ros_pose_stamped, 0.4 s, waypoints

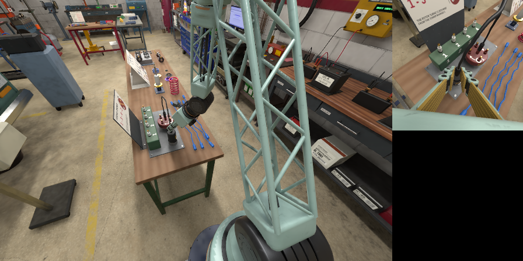R 696 92 966, 50 35 -79, 57 -82 0, 18. Camera 54 181 1585, 65 -25 -72, -36 -93 0
pose: {position: {x: 0.6956, y: 0.0919, z: 0.9658}, orientation: {x: -0.903, y: -0.285, z: -0.307, w: 0.097}}
gripper: {position: 0.0176}

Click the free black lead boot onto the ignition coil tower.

pose: {position: {x: 0.6958, y: 0.0921, z: 0.9688}, orientation: {x: -0.906, y: -0.284, z: -0.300, w: 0.094}}
gripper: {position: 0.0000}
